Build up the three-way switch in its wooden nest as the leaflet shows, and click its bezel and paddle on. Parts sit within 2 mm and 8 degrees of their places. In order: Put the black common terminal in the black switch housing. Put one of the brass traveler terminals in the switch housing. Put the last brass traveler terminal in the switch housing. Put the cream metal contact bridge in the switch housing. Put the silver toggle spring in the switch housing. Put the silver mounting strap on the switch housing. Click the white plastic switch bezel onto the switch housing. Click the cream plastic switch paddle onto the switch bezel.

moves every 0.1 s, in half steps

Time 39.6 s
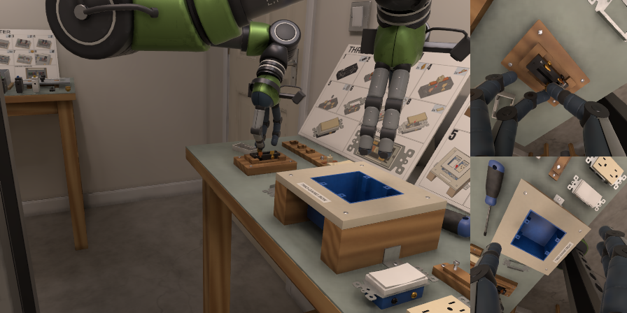C519 R552533378499600500453499412126t500425646i512574647m488574647e461497374 L517563463496600498456497410016t500506643i512451647m488496645e442492478

hold
hold
hold
L498500499
L498504499
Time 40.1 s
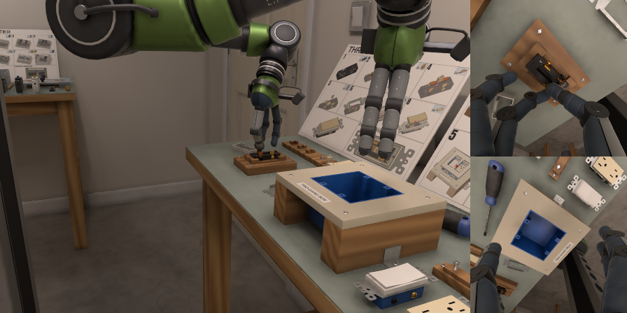C519 R552533378499600500453499412126t500425646i512574647m488574647e461497374 L517564463496600498456496410016t500506643i512451647m488496645e442492478

L498506499
L498506501
hold
hold
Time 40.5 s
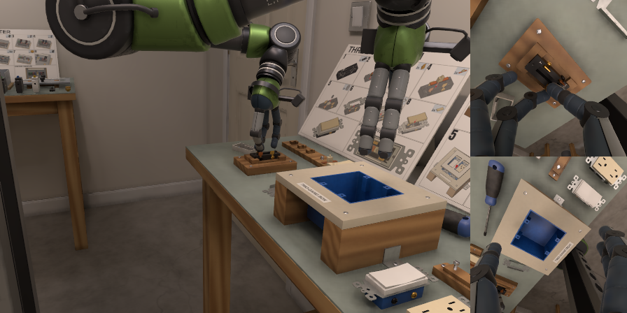C519 R552533378499600500453499412126t500425646i512574647m488574647e461497374 L517565463496600498456496410016t500506643i512451647m488496645e442492478

hold
Lt500500501m500498501
Lm500496501
Lt500498501m500497500
Lm500497500
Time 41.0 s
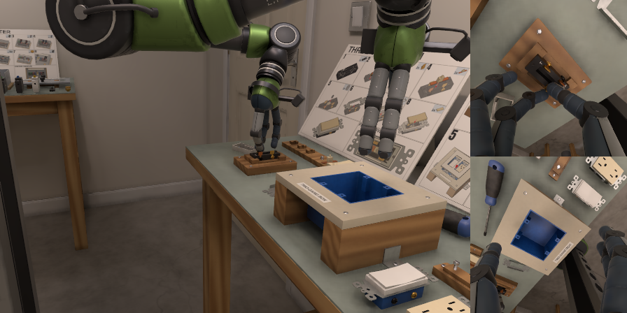C519 R552533378499600500453499412126t500425646i512574647m488574647e461497374 L517565463496600498456497410017t500506644i512451647m488493645e442492478

Lt500498501m500496500
hold
Lt500501500m500498501
Lt500503500
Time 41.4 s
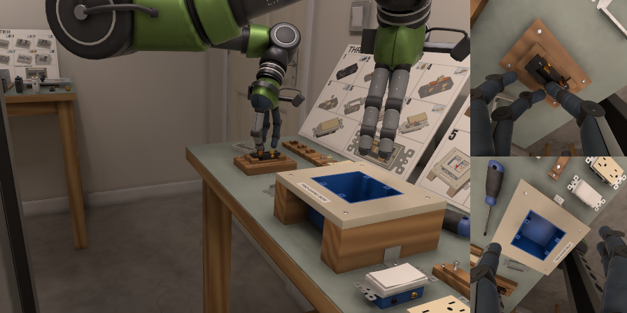C519 R552533378499600500453499412126t500425646i512574647m488574647e461497374 L517565463496600498456496410018t500505645i512451647m488490646e442492478

hold
Lt500502499
Lt500500499
hold
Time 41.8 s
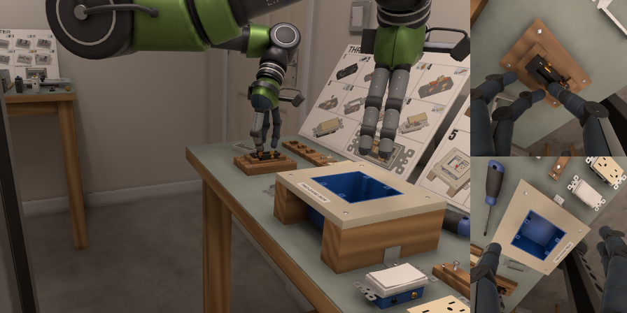C519 R552533378499600500453499412126t500425646i512574647m488574647e461497374 L517565463496600498456497410020t500507644i512451647m488489646e442492478

Lt500499500
hold
hold
hold
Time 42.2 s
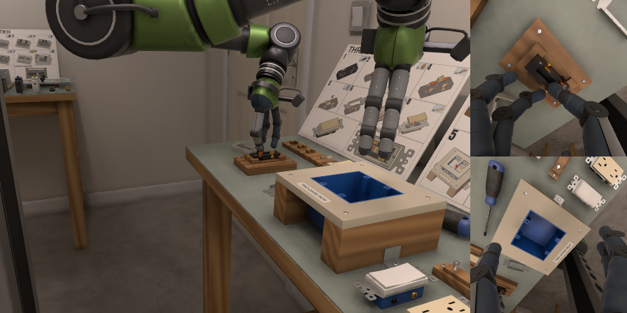C519 R552533378499600500453499412126t500425646i512574647m488574647e461497374 L517565463496600498456496410020t500507644i512451647m488489646e442492478

L498496499t500511501i500507500m500494500
L498492499i500512500
L498480499t500509501i500512500
L498470499501502498500i500512499
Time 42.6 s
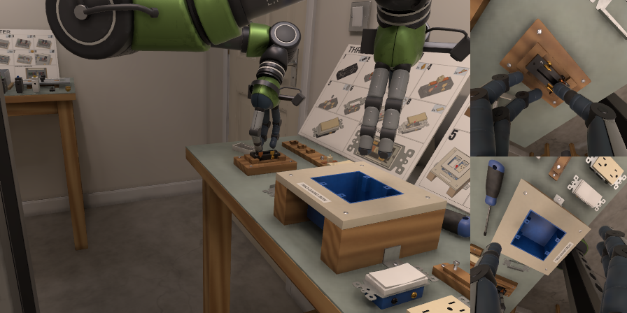C519 R552533378499600500453499412126t500425646i512574647m488574647e461497374 L517564463496600498456497410027t500516645i512460647m488484646e442492478

L502470499502512494500i500512500
L506476500501524490500i500512500
L513484499502538484500i500512500
L521490500502548478500i500512500
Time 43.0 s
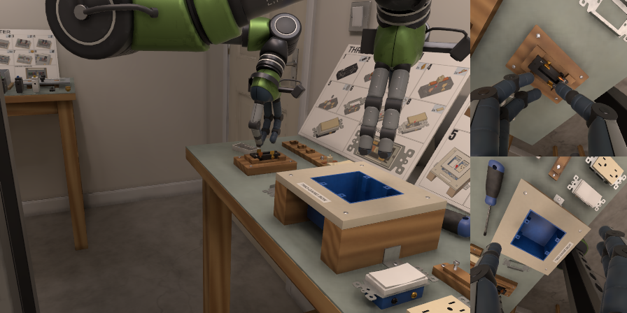C519 R552533378499600500453499412126t500425646i512574647m488574647e461497374 L518560463500600499447499415022t500518646i512474647m488483646e441492478

L529494500504560472500t500498499i500500499m500502500
L535498500503568468500t500495498i500500499m500504499
L539498501503576466500t500501500i500504500m500499500
L542500499504584464500
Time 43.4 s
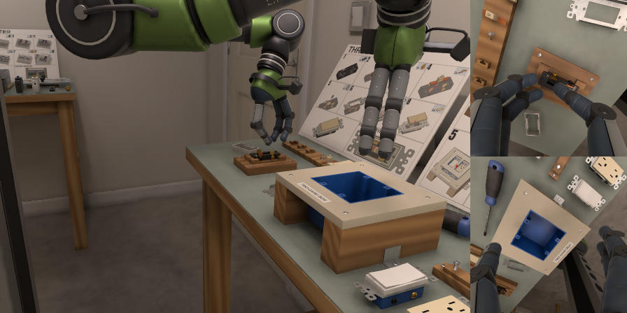C519 R552533378499600500453499412126t500425646i512574647m488574647e461497374 L524559463516599498422511438016t500515644i512478646m488485646e442492477

L546500500504592462500
L548500501506598462500
L549500501508606463500
L552500500510612463500
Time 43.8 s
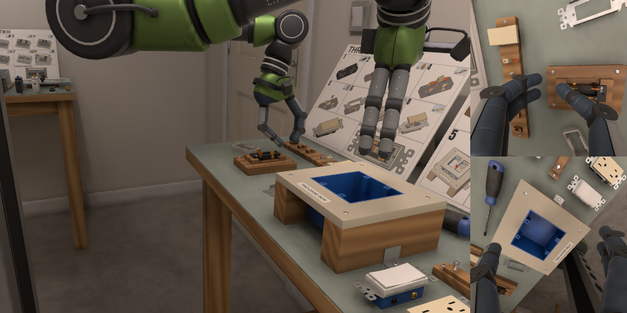C519 R552533378499600500453499412126t500425646i512574647m488574647e461497374 L532560463532594488406530483018t500518645i512483646m488483646e444491476

L554500501514618464500
L552500500517624467500
L552498500523628471500
L550496499526630474500
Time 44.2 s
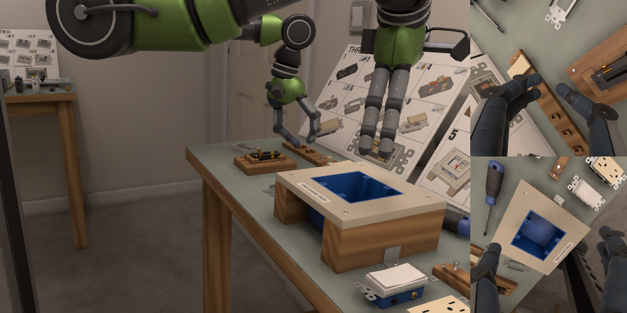C519 R552533378499600500453499412126t500425646i512574647m488574647e461497374 L541560462536589472422545543018t500518645i512483646m488483646e449489475

L548498501531632478500
L548496501535632481500
L543498502540630484500
L541498501541626488500
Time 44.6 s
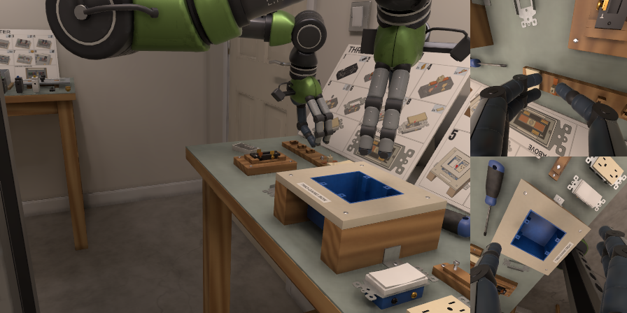C519 R552533378499600500453499412126t500425646i512574647m488574647e461497374 L549559462524591466476540588018t500518645i512483646m488483646e454486474

L537500500542618491500
L535500500541610493500
L529504500537598494500
L525506501533586493500
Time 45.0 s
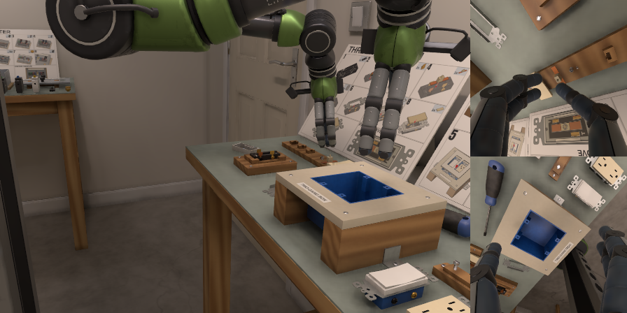C519 R552533378499600500453499412126t500425646i512574647m488574647e461497374 L554560462509597476534520592018t500518645i512483646m488483646e459483471

L518512501527572493500
L515512498521558493500
L509510498514538496500
hold
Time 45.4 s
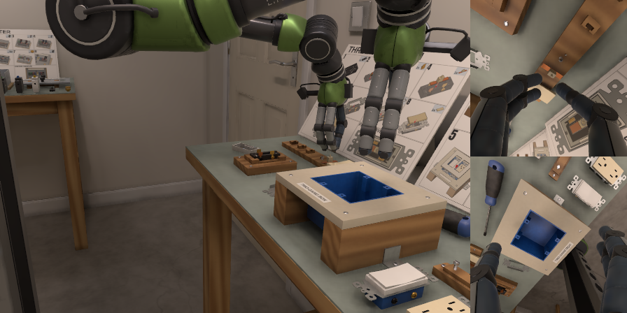C519 R552533378499600500453499412126t500425646i512574647m488574647e461497374 L557562462505599485562508578018t500518645i512483646m488483646e460483470

hold
hold
hold
hold
Lm500503500
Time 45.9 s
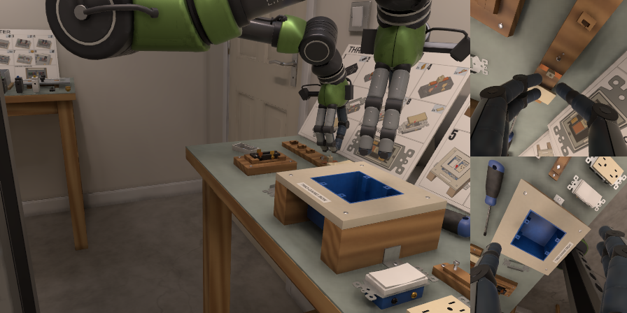C519 R552533378499600500453499412126t500425646i512574647m488574647e461497374 L557562462505599487567506574018t500518645i512483646m488483646e460483470

Lm500507498
hold
Lm500507497
Lm500506497
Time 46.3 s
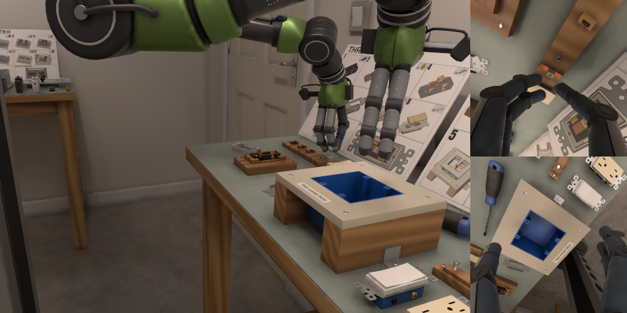C519 R552533378499600500453499412126t500425646i512574647m488574647e461497374 L557562462505599487567506574014t500518645i512483646m488491644e460483470

Lm500506498
Lm500505498
Lm500505498
Lm500505498
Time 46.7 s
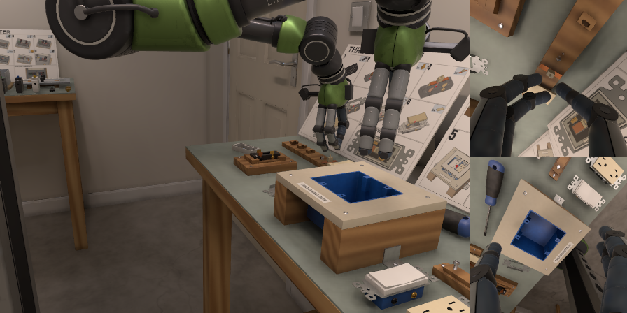C519 R552533378499600500453499412126t500425646i512574647m488574647e461497374 L557562462505599487567506574011t500518645i512483646m488497641e460483470

Lm500504499
Lm500503499
hold
hold
L498508501
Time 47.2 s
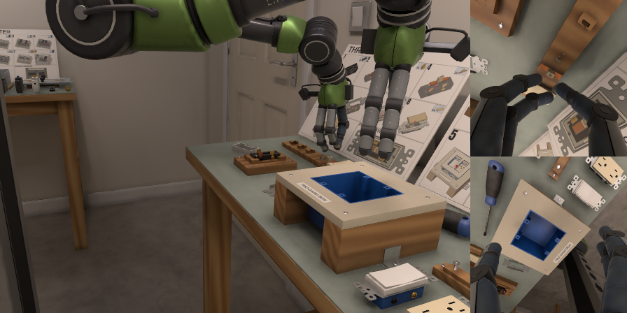C519 R552533378499600500453499412126t500425646i512574647m488574647e461497374 L557562462505599487567506574009t500518645i512483646m488500640e460483470

L498520501
L498526501
L498526499
L498522501
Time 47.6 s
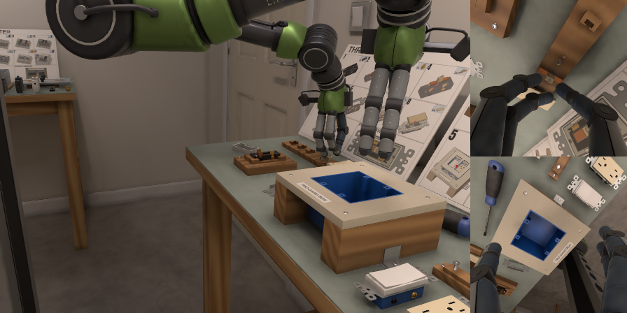C519 R552533378499600500453499412126t500425646i512574647m488574647e461497374 L557566462505599487567506574009t500518645i512483646m488500640e461482469

L498516499
hold
hold
L498500501
hold
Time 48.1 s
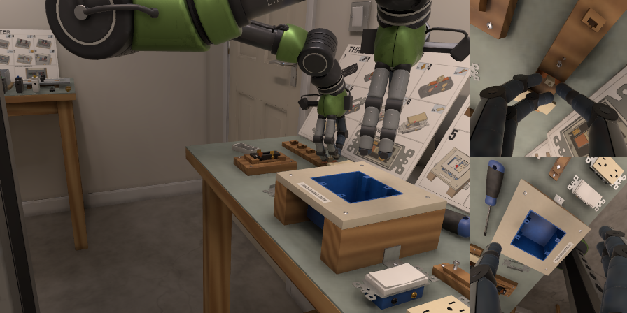C519 R552533378499600500453499412126t500425646i512574647m488574647e461497374 L557568462505599487567506574009t500518645i512483646m488500640e463481469

hold
L498498501500498500500
hold
Lt500496500i500503500
hold
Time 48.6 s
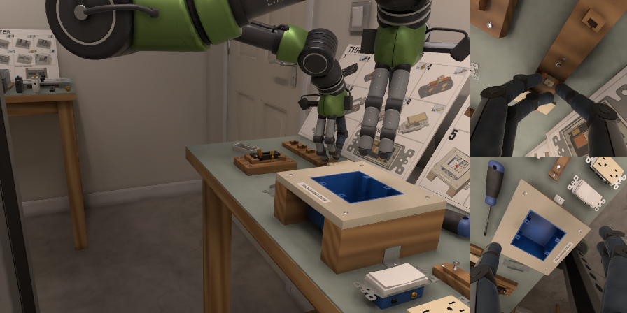C519 R552533378499600500453499412126t500425646i512574647m488574647e461497374 L557568462505599487566506575007t500516645i512484646m488500640e463481469

Lt500496500
Lt500497500i500503500
Li500503500
hold
hold
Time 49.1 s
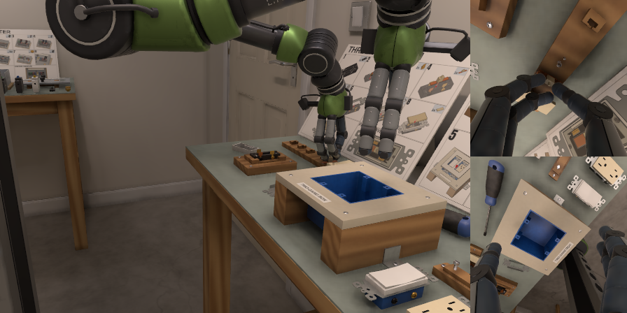C519 R552533378499600500453499412126t500425646i512574647m488574647e461497374 L557568462505599487566506575002t500513645i512487646m488500640e463481469

Li500502500
Lt500499500i500503500
hold
Lt500498500i500503500
hold
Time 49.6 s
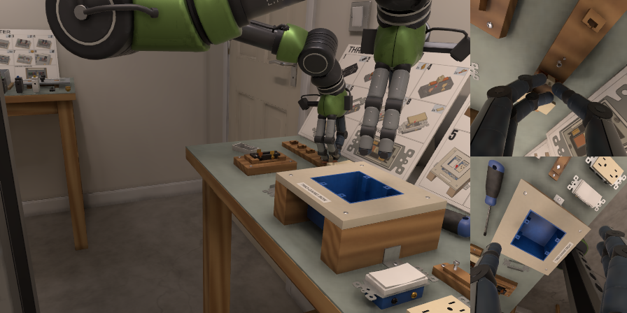C519 R552533378499600500453499412126t500425646i512574647m488574647e461497374 L557568462505599487566506575001t500513646i512489647m488500640e463481469

Lt500497500i500503499
Lt500497499i500502499
Li500500499
L498494501t500498498i500499499
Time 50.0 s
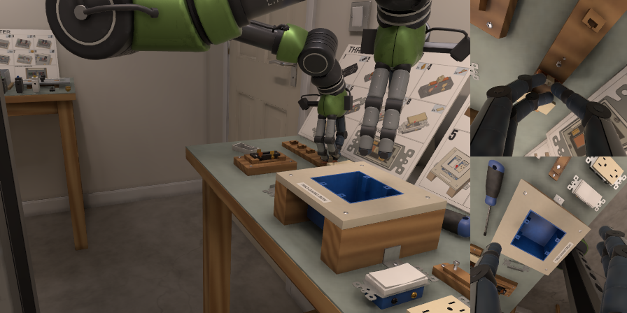C519 R552533378499600500453499412126t500425646i512574647m488574647e461497374 L557568462505599487566506575000t500511646i512488647m488500640e463481469

L496484501
L492470500502502501500
L484454500508502500500t500502501i500503499
L465444499512504503500t500504502i500504499
